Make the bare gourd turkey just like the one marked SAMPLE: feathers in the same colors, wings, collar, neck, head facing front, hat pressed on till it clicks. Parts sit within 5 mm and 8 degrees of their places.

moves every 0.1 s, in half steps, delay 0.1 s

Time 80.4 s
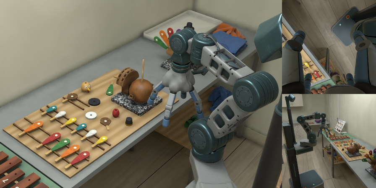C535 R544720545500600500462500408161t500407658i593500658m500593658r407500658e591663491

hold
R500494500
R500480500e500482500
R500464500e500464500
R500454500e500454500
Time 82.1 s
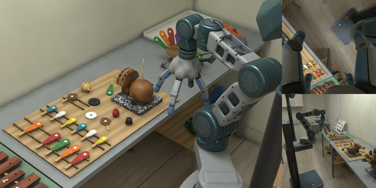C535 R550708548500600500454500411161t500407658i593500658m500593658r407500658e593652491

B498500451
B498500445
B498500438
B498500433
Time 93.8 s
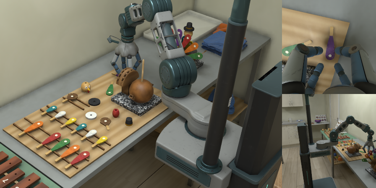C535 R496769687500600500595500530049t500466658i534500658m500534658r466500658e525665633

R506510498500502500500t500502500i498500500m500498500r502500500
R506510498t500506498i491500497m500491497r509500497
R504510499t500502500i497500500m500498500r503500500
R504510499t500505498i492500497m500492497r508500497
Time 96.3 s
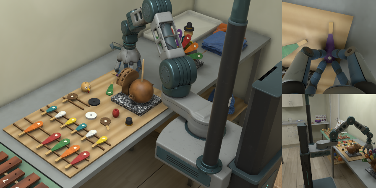C535 R499777686500600500596500528026t500478658i523500658m500523657r478500658e525667635

Rt500501500i495500500r505500500
R501500502i495500500m500495500r505500500
Ri495500500m500495500r505500500
Ri495500500m500495500r503500500
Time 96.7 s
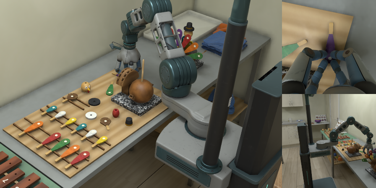C535 R499776686500600500596500528019t500480658i517500658m500517657r483500658e525667635

Ri495500500m500495500r500500499
R500500500i495500500m500495500r499500500
Ri495500500m500495500
Ri495500500m500495500r499500500
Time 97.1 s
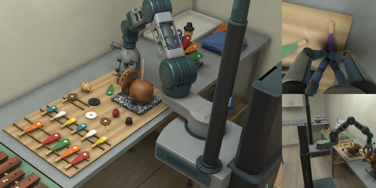C535 R499776686500600500596500528014t500479658i512500658m500512658r484500657e525667635

Ri494500500m500494500
Rt500502499i497500498m500497498r502500499
Rt500507497i490500494m500491494r509500496
Rt500503500i495500498m500495498r502500500
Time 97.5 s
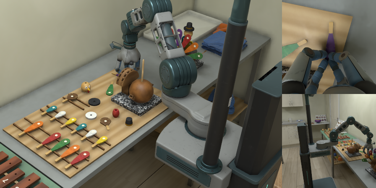C535 R499776686500600500596500528010t500482657i511500658m500511658r485500657e525667635

Rt500504501r503500501
Rr502500502
Rt500504500i496500499r504500500
Rt500506500m500496499r506500500
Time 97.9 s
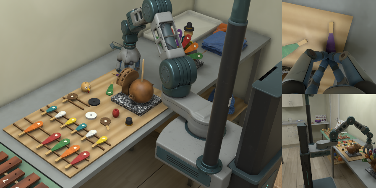C535 R499776686500600500596500528006t500485658i510500659m500511659r487500658e525667635

Rt500495499i511500498m500510498r493500499
R500500500t500483499i523500498m500523498r481500499
R500496500t500479500i528500499m500528499r474500499
R500490500t500480500
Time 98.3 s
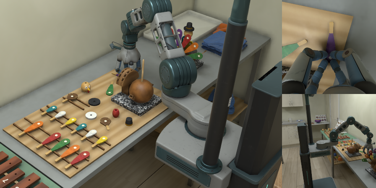C535 R499776686500600500596500528027t500477657i523500658m500523658r478500658e525667635

R500488500t500489500r488500500
R499488503m500504500
R499488504i501500500
R499486504
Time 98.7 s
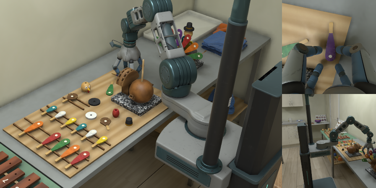C535 R499773686500600500596500528058t500462657i539500658m500539658r462500658e526666634

R499486504500502500500
R499486504
R499488504
R499490504
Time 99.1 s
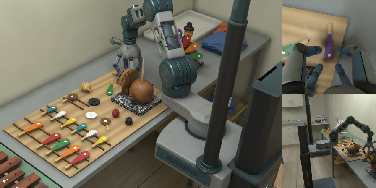C535 R499771687500600500596500527058t500462657i539500658m500539658r462500658e526665634

R499494503
R499498503
hold
hold
R500512500t500502500i496500499m500496499r503500499
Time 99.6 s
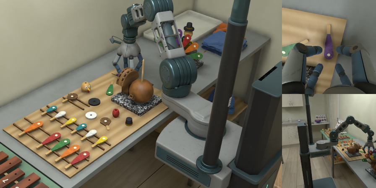C535 R499770688500600500596500527058t500462657i539500658m500539658r462500658e526665634

R499526498t500505500i494500499m500494499r506500499
R497530499500502500500i494500500r505500500
R499526498t500505500i495500500m500495500r504500500
R500518500500500500500t500505500i495500500m500496500r504500500
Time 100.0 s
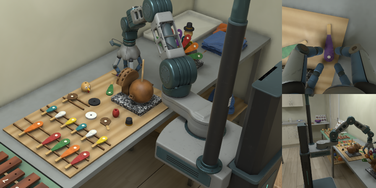C535 R498775688500600500596500527049t500466657i534500657m500534657r466500657e525667636

R500514500t500505500i495500500m500496500r505500500
Rt500505500i495500500m500496500
R500502500t500505500i495500500m500496500r504500500
Rt500505500i495500500m500496500r504500500
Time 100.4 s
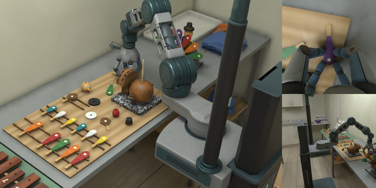C535 R498777688500600500596500527038t500472657i528500658m500529657r471500657e525668636

Rt500505500i495500500m500496500r504500500
Rt500505500i495500500m500496500r504500500
Rt500505500i495500500m500496500r504500500
Rt500500499i499500499m500496500r504500500
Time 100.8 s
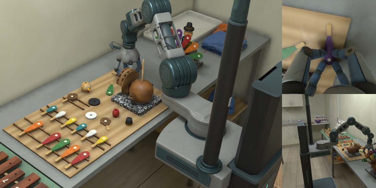C535 R498777688500600500596500527030t500476658i524500658m500525657r475500657e525668636

Rt500500499i500500499m500496500r504500500
Rm500501500r504500500
Rt500504499i494500498m500497499r503500499
Rt500508497i487500495m500490495r510500495
Rt500513495i480500492m500483492r516500492
Rt500514494i479500490m500482491r518500491
R497490499
R496468495
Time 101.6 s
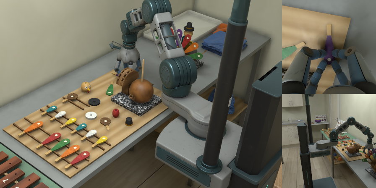C535 R498777688500600500596500527027t500477658i524500658m500523657r478500657e525668636

R482450479
R459446451
R439454431
R431462421
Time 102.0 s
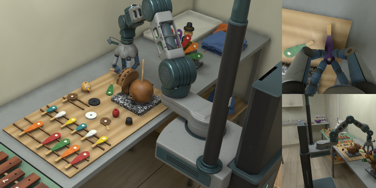C535 R492767681500600500596500527027t500477658i524500658m500523657r478500657e522662627

R434470420500498500500
R434474418498492501500
R433478416497484499500
R433480416499474498500
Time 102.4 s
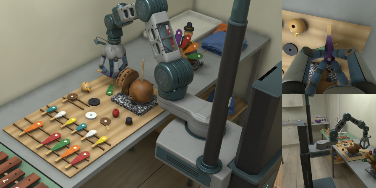C535 R478761663499600500595501531027t500477658i524500658m500523657r478500657e517657614

R434484413500466500500
R434486413500460500500
R436490413498458501500
R436492413498458501500
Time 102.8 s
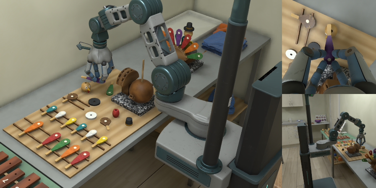C535 R465757645500600500584500554027t500477658i524500658m500523657r478500657e511655604

R436494413500456500500
R435496411500454500500
R437498410500454500500
R440502411498454501500
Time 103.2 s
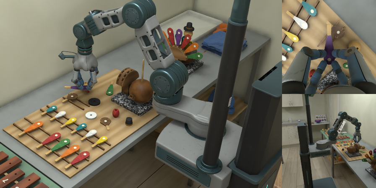C535 R451756626500600500562500578027t500477658i524500658m500523657r478500657e505655594

R439504409498452501500
R439508409500452500500
R439510409501452502500
R442514411501452502500
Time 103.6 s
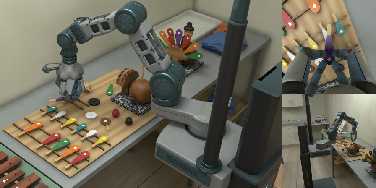C535 R438757607500600500531500595027t500477658i524500658m500523657r478500657e498658586

R442520411500454500500
R444526410500454500500
R447536413498464501500
R454550421499478503500
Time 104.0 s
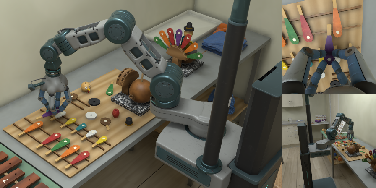C535 R426762587501600500498500600027t500477658i524500658m500523657r478500657e488665577

R467556444
R483554472501498502500
R495538493
hold
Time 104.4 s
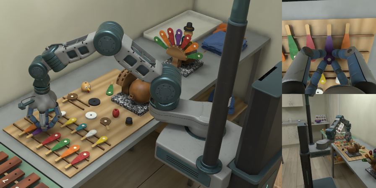C535 R421774577500600500491500600027t500477658i524500658m500523657r478500657e482672573

hold
R501500502
hold
hold
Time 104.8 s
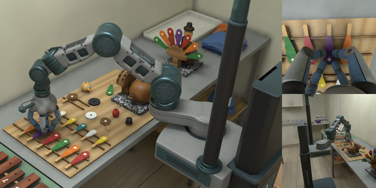C535 R421775577500600500491500600027t500477658i524500658m500523657r478500657e482672573

hold
Rt500510495i483500492m500485493r514500493
R500498500t500497498i498500496m500500497r499500497
R500492500t500483500i515500499m500517500r482500500
R500484500t500478501i522500500m500524501r475500501
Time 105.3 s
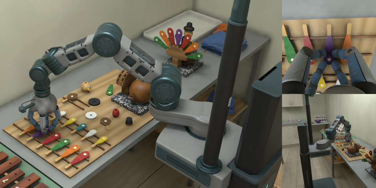C535 R421774577500600500491500600028t500475657i524500657m500522656r478500656e482671573

R502470499t500480501i522500502m500523502r477500502
R505456496496500501500t500490500i513500501m500513501
R520452486485498512500i505500500m500505500r495500500
R540458475472498523500
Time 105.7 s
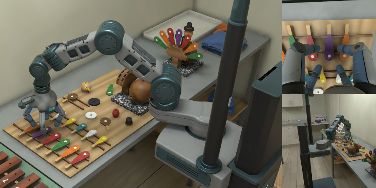C535 R421767576498600498491502600073t500454658i546500658m500545658r455500658e487665574

R553470466463498528500
R560482459460498530500
R561488457460498530500
R561490457460498530500
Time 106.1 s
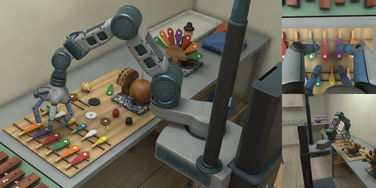C535 R432762568478594473487524596074t500453658i546500658m500546658r454500658e502654582

R554504461459498532500
R542520470462498529500
R526532484473500520500
R511536494486500509500
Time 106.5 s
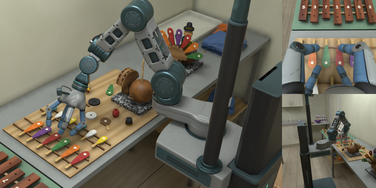C535 R441763561460577450479545587074t500453658i546500658m500546658r454500658e504655592

R504526499
hold
hold
R500500500
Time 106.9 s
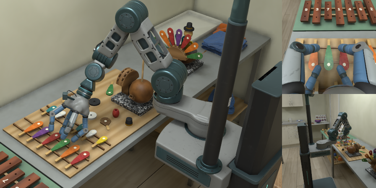C535 R442767560459574448477547585074t500453658i546500658m500546658r454500658e502658594

hold
R500510500t500505500i495500500m500495500r506500500
R502526499
R502536499t500505500i495500500m500495500
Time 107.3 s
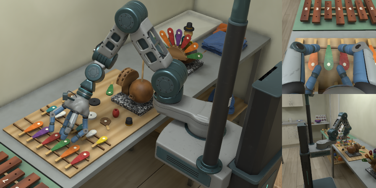C535 R442770560459574448477547585067t500457658i543500658m500543658r457500658e500659595

R500530500501500502500t500505500i495500500m500495500r506500500
R500518500t500505500i495500500m500495500r506500500
R502508499500502500500t500505500i495500500m500495500r506500500
Rt500505500i495500500m500495500r505500500
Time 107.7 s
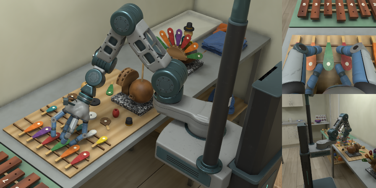C535 R442774560458574448477547585056t500463657i538500657m500537657r464500658e497662596

Rt500505500i495500500m500496500r505500500
Rt500505500i495500500m500496500r505500500
Rt500505500i495500500m500501500r501500500
Rt500505500i495500500r499500500
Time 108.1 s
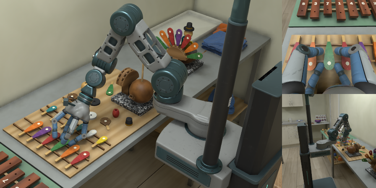C535 R442774560458574448478547585047t500469658i532500657m500534657r468500658e497662596

Rt500505500i495500500
Rt500505500i495500500
Rt500505500i495500500
Rt500505500i495500500
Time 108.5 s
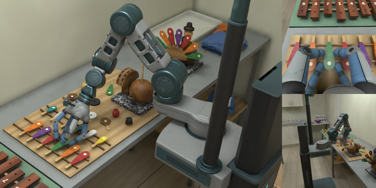C535 R442774560458574448478547585041t500475658i527500657m500535657r467500658e497662596

Rt500505500i495500500
Rt500505500i495500500
Rt500505500i495500500
Rt500505500i495500500
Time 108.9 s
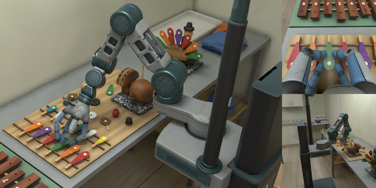C535 R442774560458574448478547585035t500481658i521500658m500535657r467500658e497662596

Rt500505500i495500500
Rt500505500i495500500
Rt500505500i495500500
Rt500505500i495500500
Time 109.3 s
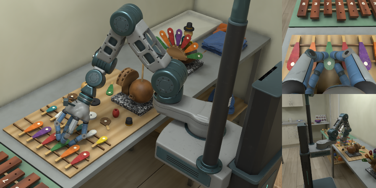C535 R442774560458574448478547585029t500487658i516500658m500535657r467500658e497662596

Rt500505500i495500500
Rt500506500i495500500
Ri494500500
Ri493500499
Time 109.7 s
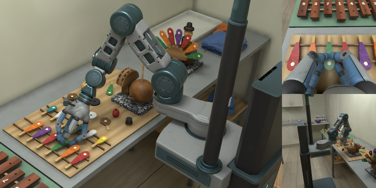C535 R442774560458574448478547585025t500491659i513500659m500535657r467500658e497662596

Rt500504498i495500498m500499500r503500499
Rt500505496i493500495m500496499r506500498
hold
Rt500506497i493500496m500495499r506500499
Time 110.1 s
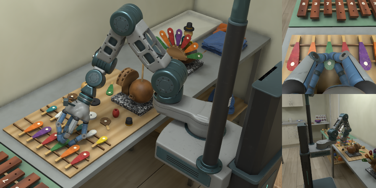C535 R442774560458574448478547585024t500492658i512500658m500534657r469500657e497662596

Rt500505498m500496499r505500499
hold
Ri494500497
Rt500504498
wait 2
Ri495500497
hold
Rt500503498
hold
R500492500i495500497
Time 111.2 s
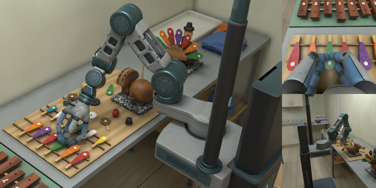C535 R442774560458574448478547585024t500492658i512500658m500534657r469500657e497662596

R500470500503498501500t500503498
R501450502511496507500i496500497
R504440505528488513500
R507440508541482519500
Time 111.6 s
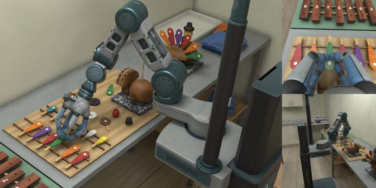C535 R442765561456577454472538588024t500492657i512500657m500534657r469500657e505655591

R511448513547478519500
R513456519549478516500t500502498i496500498
R513462523550478514500
R515468524552476513500e570480464
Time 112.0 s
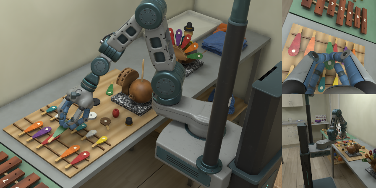C535 R445756565451583474455502589024t500491657i512500657m500534657r469500657e522646580

R516470526552476509500e564486470
R517474530553476506500t500502499i497500498
R517476530553476504500
R519480529553476500500
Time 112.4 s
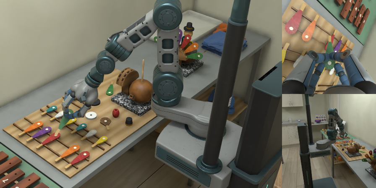C535 R448751571449586494442471576024t500491657i513500657m500534657r469500657e531644575

R520480531552476498500e526500501
R521482533554476495500e513500519
R519484536552476492500e502500516
R519484534552476490500e491500505
